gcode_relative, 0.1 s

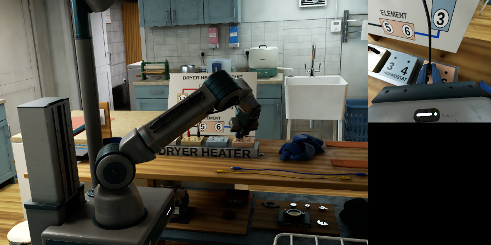R 356 626 84, -25 68 -69, 94 35 0, 11. Base. Camera 518 -966 556, -24 94 -25, 97 23 -5

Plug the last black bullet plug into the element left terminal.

G91 G1 X0.0 Y0.0 Z0.0 A0.0 B0.0 C0.0 S23.0
